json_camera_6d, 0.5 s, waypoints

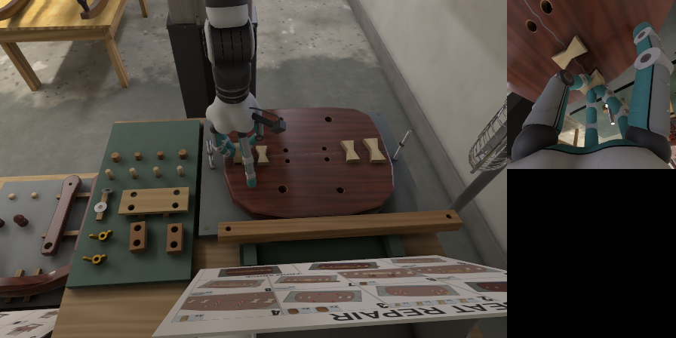R -38 -44 686, 0 61 79, -100 4 -4, 10, tips 0 -15 146, 89 -29 145, 7 9 146, -7 10 146, -89 -29 145. Base. Camera 1435, 1 -61 -79
{"arm": {"position": [-0.038, -0.044, 0.686], "rotation": [0.055, 0.788, -0.614, -0.999, 0.042, -0.035], "gripper": 0.010, "thumb": [0.000, -0.015, 0.146], "index": [0.089, -0.029, 0.145], "middle": [0.007, 0.009, 0.146], "ring": [-0.007, 0.010, 0.146], "little": [-0.089, -0.029, 0.145]}, "base": [0.000, 0.000, 0.000]}

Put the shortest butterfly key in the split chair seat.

{"arm": {"position": [-0.039, -0.035, 0.696], "rotation": [0.039, 0.786, -0.617, -0.999, 0.032, -0.022], "gripper": 0.000, "thumb": [0.000, -0.004, 0.140], "index": [0.090, -0.030, 0.145], "middle": [0.007, 0.000, 0.142], "ring": [-0.008, 0.003, 0.143], "little": [-0.089, -0.029, 0.145]}, "base": [0.000, 0.000, 0.000]}
